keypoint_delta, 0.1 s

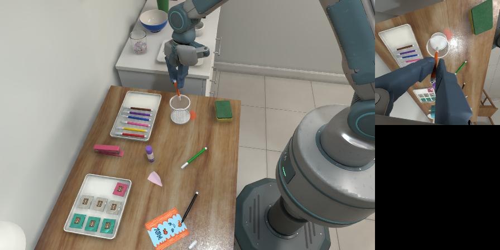R -32 661 668, -9 99 -10, 77 1 -63, 8. Camera 867, 0 81 59, 100 0 0

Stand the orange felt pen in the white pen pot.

R501539498504499498497499504
